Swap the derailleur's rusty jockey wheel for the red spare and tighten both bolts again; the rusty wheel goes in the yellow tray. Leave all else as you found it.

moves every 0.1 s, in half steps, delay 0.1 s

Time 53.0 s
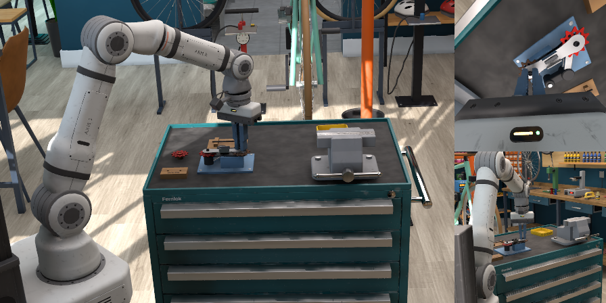C524 R499700711500600500412500548007e428607661

R500500500500390500500
R500500500500388500500
R500500500500388500500
R500500500500390500500
R500500500500390500500
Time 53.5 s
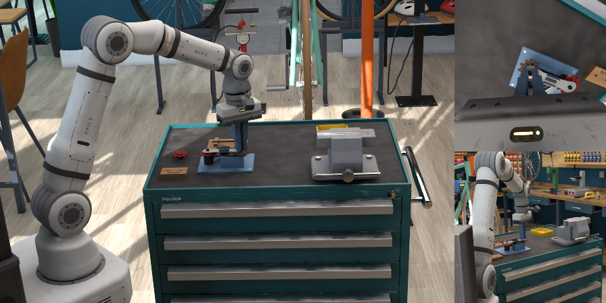C524 R499700711500600500408500460007e428607660

R500500500500390500500
R500500500500390500500
R500500500500390500500
R500500500500390500500
R500500500500396500500
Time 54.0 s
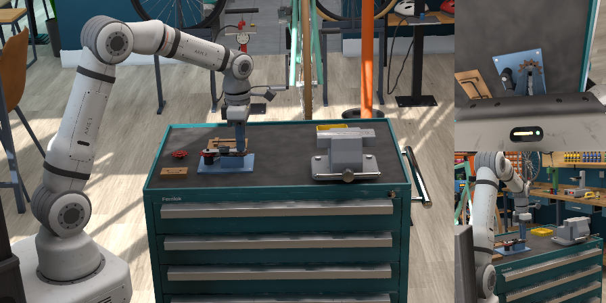C524 R499700711500600500494500400007e428607660

R500500500500434500500
hold
R500500500500496500500
hold
hold
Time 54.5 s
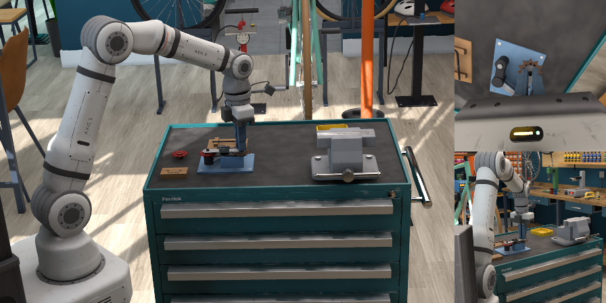C524 R499700711500600500533500406007e428607660

R500500500500500500510
R500500500500500500506
hold
hold
R500500500500508500500
R500498498500546500500
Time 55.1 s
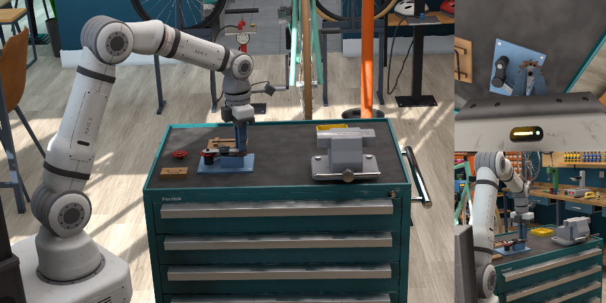C524 R499700711500600500533500406013e428607660

R500498498500586500500
R500500500500606500500
R500500500500610500500
R500500500500610500500
R500498500500610500500
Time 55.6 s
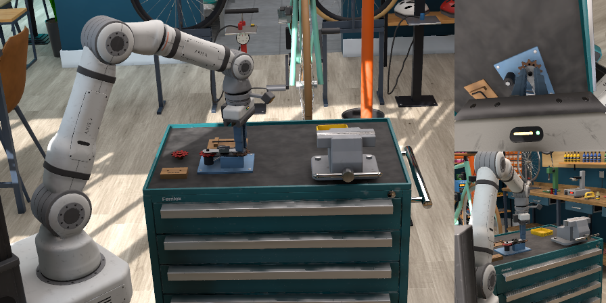C524 R499700711500600500454500411013e428607660

R500500500500610500500
R500500500500610500500
R498500500500610500500
R498500500500610500500
R500500500500610500500
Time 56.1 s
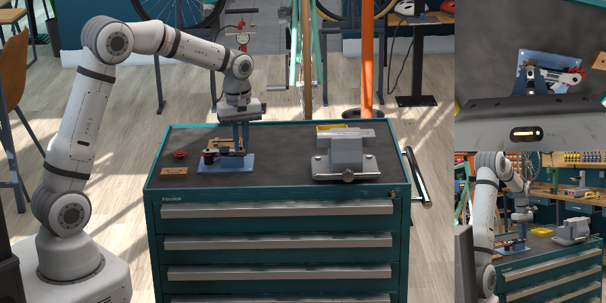C524 R499700711500600500400500491013e428607660

R500500500500610500500
R500498500500610500500
R500498500500610500500
R500500500500610500500
R500500498500612500500
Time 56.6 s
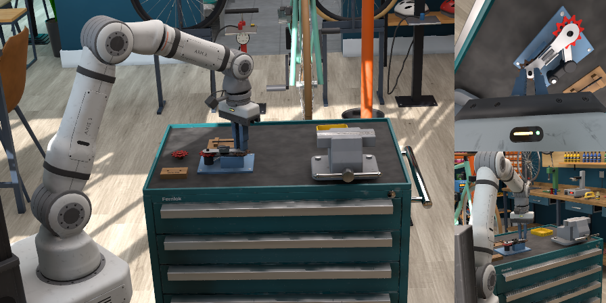C524 R499700711500600500439500579013e428607660

R500500500500612500500
R500500500500610500500
R500500500500610500500
R500500500500610500500
R500498500500610500500
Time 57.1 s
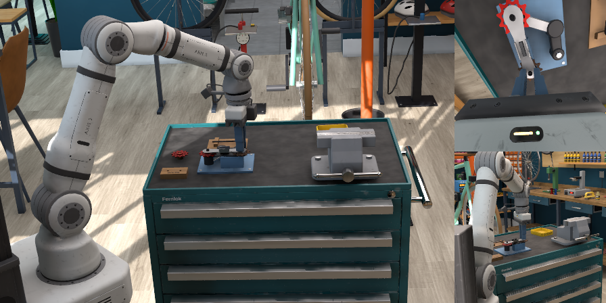C524 R499700711500600500525500597013e428607660

R500500500500610500500
R500500500500610500500
R500500498500610500500
R500498500500610500500
R500500500500604500500
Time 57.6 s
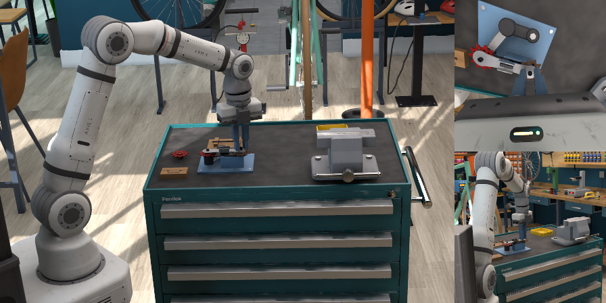C524 R499700710500600500598500521013e428607660

R500500500500566500500
hold
R498498500500504498500
hold
R500500500500500500500
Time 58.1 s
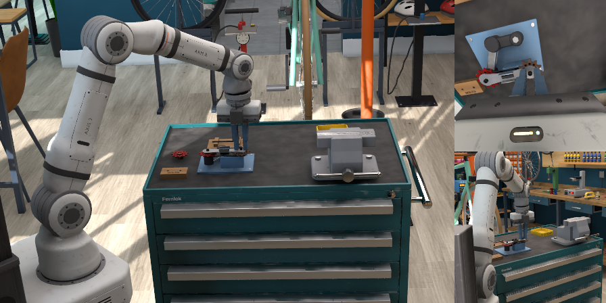C524 R499700711500600500598500481013e428607660

R502500500500500500487
R500500500
hold
R500500498
R500500498500492502500
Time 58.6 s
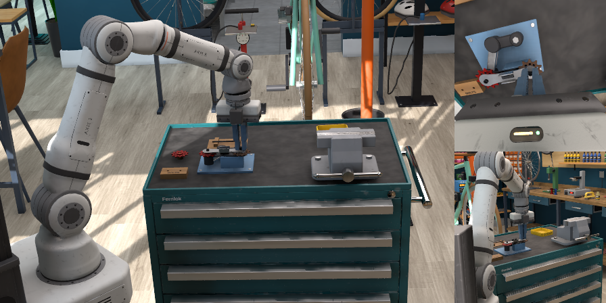C524 R499700711500600500598500481007e428607660

R500500498500456502500
R500500498500416500500
R500500498500396500500
R500500498500392500500
R500500498500392500500
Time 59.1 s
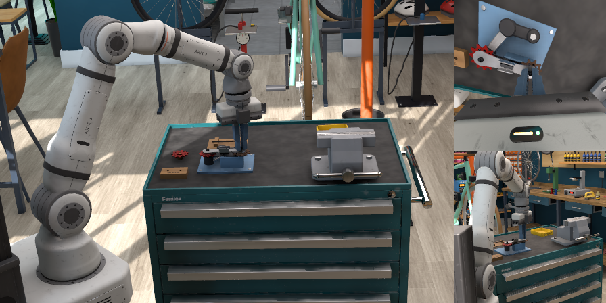C524 R499700711500600501595500531007e428607660

R500500498500392500500
R500500498498392500500
R500500498498392500500
R500500498500390500500
R500500500500390500500
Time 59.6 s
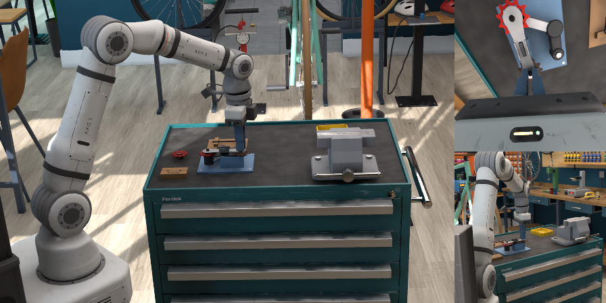C524 R499700711500600500527500596007e428607660

R500500500500392500500
R500500500500392500500
R500500500500392500500
R500500500500392500500
R500500500500392500500
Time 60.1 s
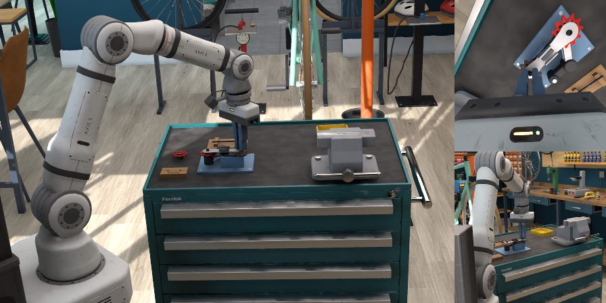C524 R499700711500600500427500568007e428607660

R500500500500392500500
R500500500500392500500
R500500500500392500500
R500500500500392500500
R500500500500392500500
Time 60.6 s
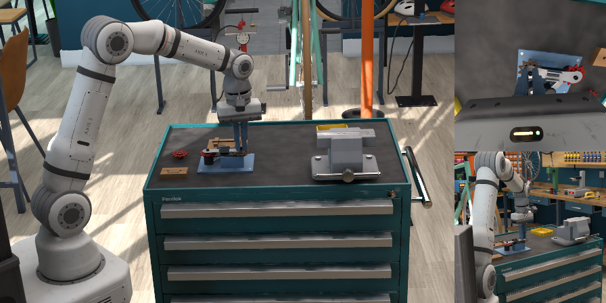C524 R499700711500600500403500477007e428607660

R500500500500392500500
R500500500500392500500
R500500500500392500500
R500500500500398500500
R500496500500434500500
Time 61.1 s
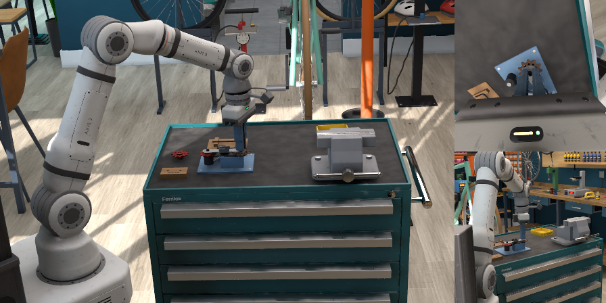C524 R499700711500600500457500410007e428607661

R500494500
R500492500
R500494500
hold
hold
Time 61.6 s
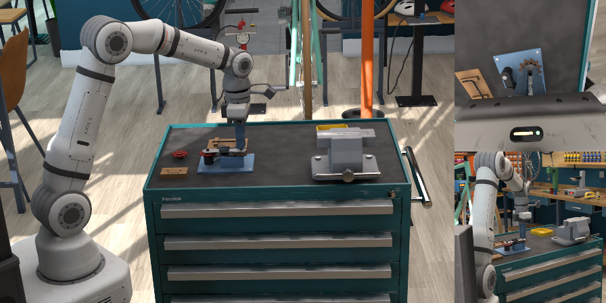C524 R499698711500600500484500401007e428607660

hold
R492482497
R479470497500498500500
R451474492500496500500
R424490491500496500500
R408498489500496500500
R404500486500494502500
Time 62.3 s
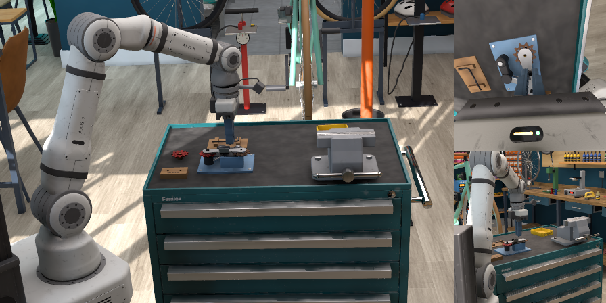C524 R492694709500600500486500401007e420603656

R404500486500494502500
R404502488500494502500
R412512489500494500500
R428526489
R453540494500498502500
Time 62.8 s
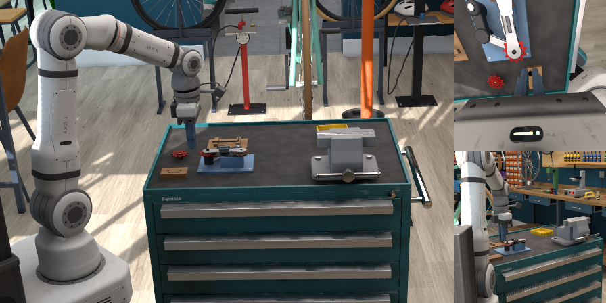C524 R467694706500600500491500400007e404599646

R473548497
R490542499
R498530500
R500516500
hold
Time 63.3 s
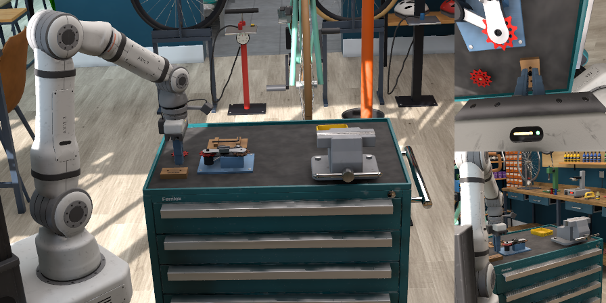C524 R458705705500600500492500400007e403599646

hold
R500500500
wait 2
R500510500
R500518498
R500520498
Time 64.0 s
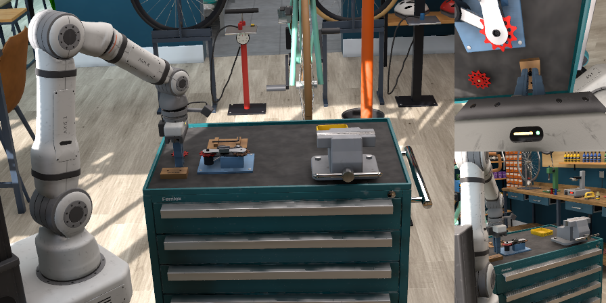C524 R458707705500600500492500400007e404599647

R500516500
hold
hold
hold
R500502500500500500510
R500502500500500500506
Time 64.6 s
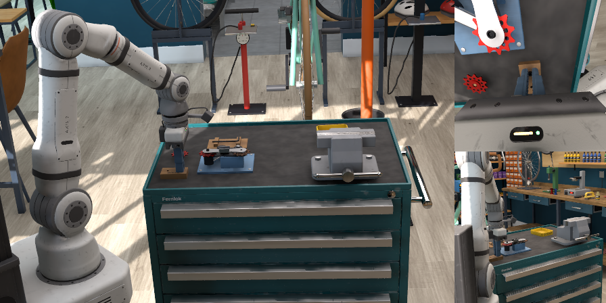C524 R458710705500600500492500400007e405599648

hold
hold
R500488500
R500466500
R502440500500504500500
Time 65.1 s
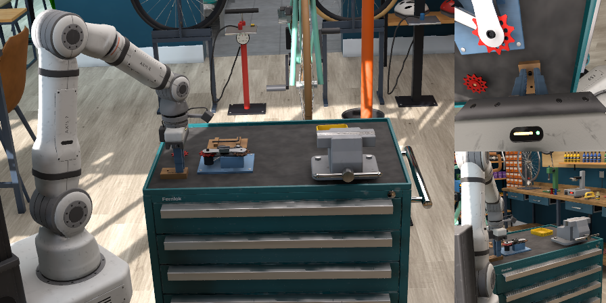C524 R458710705500600500492500400013e405599648

R502424500500512500500
R506430501500534500500
R511450505500566500500
R515474506500588500500
R517490506500596500500
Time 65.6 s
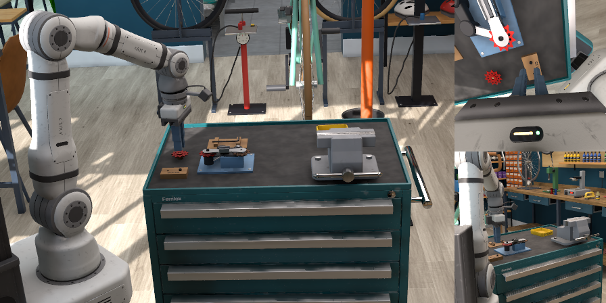C524 R459693705500600500467500406013e400598643

R517498506500598500500
R515500506500598500500
R515500506500598500500
R517500506500598500500
R517500506500598500500
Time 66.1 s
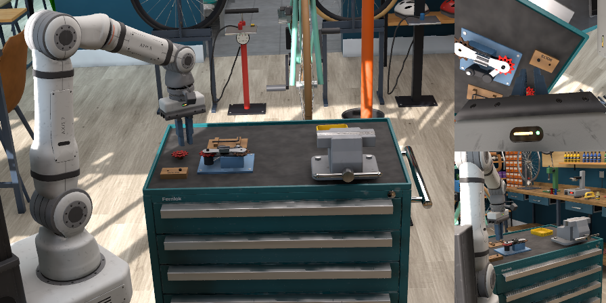C524 R463692707500600500409500458013e402599645

R517500506500598500500
R515500506500598500500
R515500506500598500500
R515500506500598500500
R517500506500598500500
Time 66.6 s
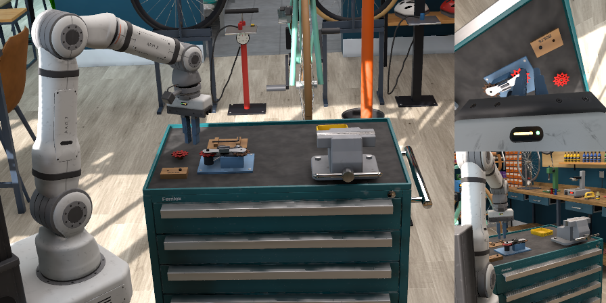C524 R467692708500600500410500544013e406599648

R517500506500598500500
R517500506500598500500
R515500506500598500500
R515500506500598500500
R515500506500598500500
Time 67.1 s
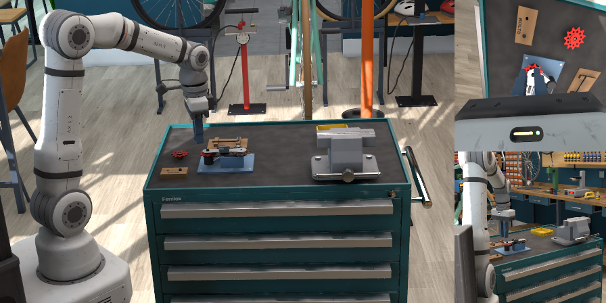C524 R472692710500600500488500599013e409600651

R517498506500596500500
R515500506500592498500
R513506506500586498500
R511514505500564500500
R506522501502534500500
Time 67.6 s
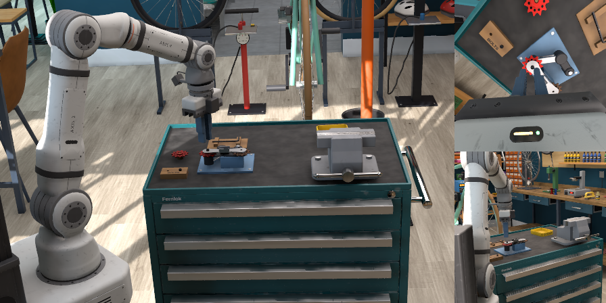C524 R476693712500600500567500575013e412601653

R502522500502512500500
R498512498500504500500
R500504500
hold
hold
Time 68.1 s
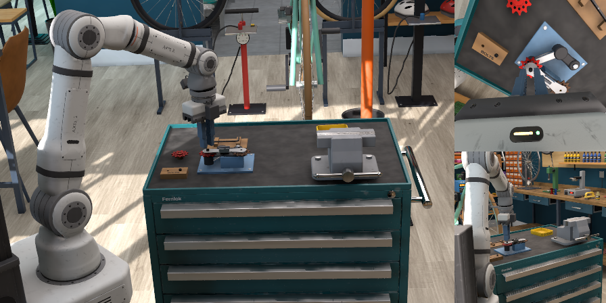C524 R476697712500600500578500563013e413601654

hold
R500510500
R500518500
R500518500
R500512500
hold
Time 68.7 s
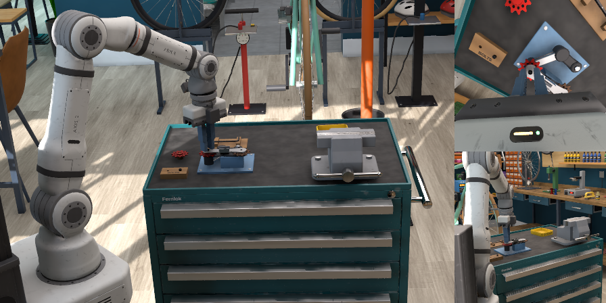C524 R477700712500600500578500563013e414602655

R500502500
R500502500
hold
R500502500500500500487
R500500500
R500500500500492500500
R500500500500458500500
R500500500500422500500
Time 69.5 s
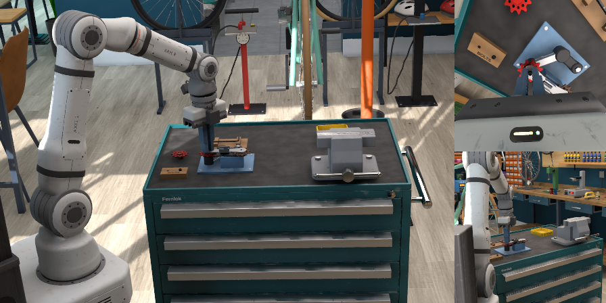C524 R477700712500600500576500564007e414602655

R500500500500402500500
R500500500500398500500
R500500500500398500500
R500500500500398500500
R500500500500396500500
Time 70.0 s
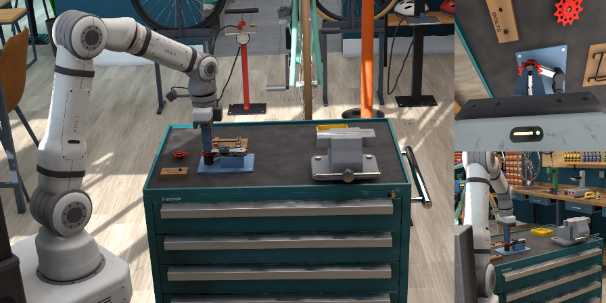C524 R477700712500600500504500600007e414602655

R500500500500396500500
R500500500500398500500
R500500500500398500500
R500500498500398500500
R500500498500398500500
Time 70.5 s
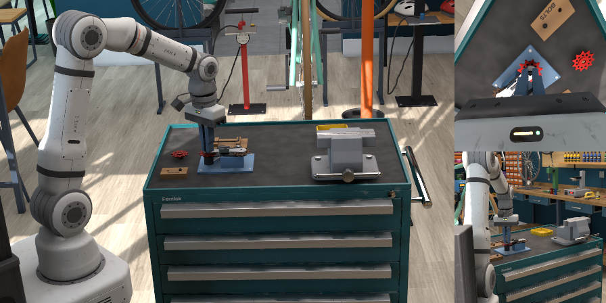C524 R477700712500600501422500562007e415602655

R500500498500398500500
R500500498500398500500
R500500498500398498500
R500500498500396498500
R500500498498396500500
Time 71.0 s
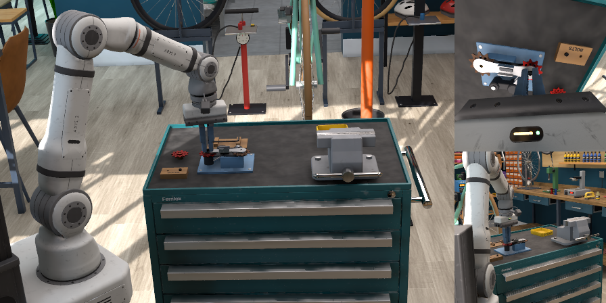C524 R476700712500600501403500474007e414602655

R500500498498398500500
R500500498500398500500
R500500500500398500500
R500500500500398500500
R500500500500398500500
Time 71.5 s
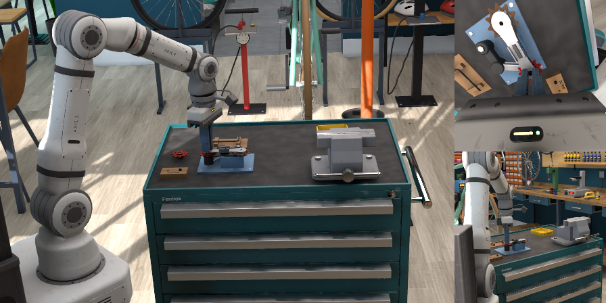C524 R476700712500600500464500407007e415602655

R500500500500398500500
R500500500500404500500
R500500500500438500500
hold
hold
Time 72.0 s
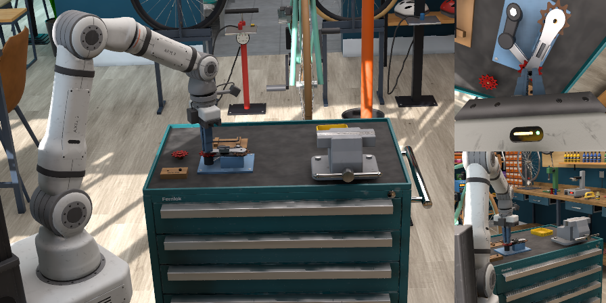C524 R476700712500600500543500410007e415602655

hold
R500500500500500500510
R500500500500500500506
hold
hold
R500500500500524500500
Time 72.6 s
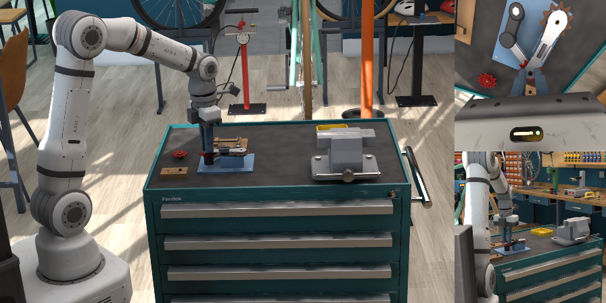C524 R476700712500600500544500410017e415602655

R500498500500566500500
R500498500500598500500
R500500500500608498500
R500500500500610498500
R500500500500610500500
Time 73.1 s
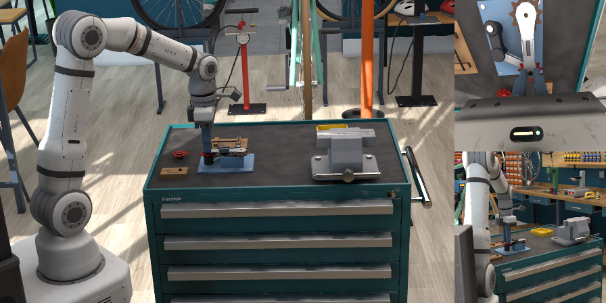C524 R476700712500600500495500400013e414602655

R500500498500610500500
R500500500500612500500
R500500500500612500500
R500500500500610500500
R500500500500610500500
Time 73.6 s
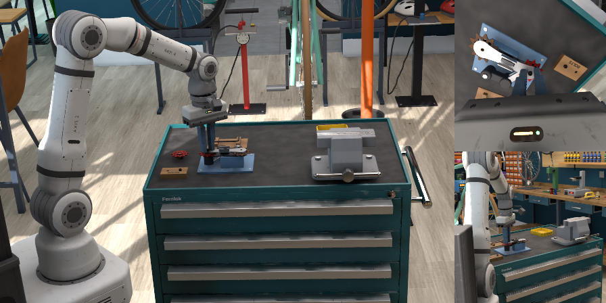C524 R476700712500600500413500451013e415602655

R500498500500610500500
R500498500500610500500
R500500500500610500500
R500500500500610500500
R500500500500610500500
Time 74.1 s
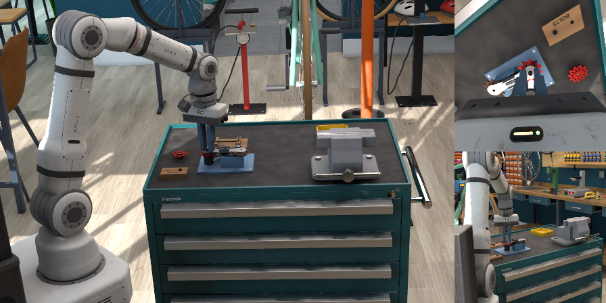C524 R477700712500600500417500556013e415602655

R500500498500610500500
R500500498500610500500
R500500500500610500500
R500500500500610500500
R500500500500610500500
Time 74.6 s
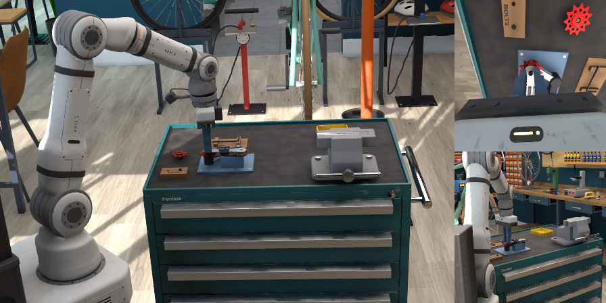C524 R477700712500600500493500600013e415602655

R500500500500612500500
R500500500500612500500
R500500500500610500500
R498500500500610500500
R498500500500610500500
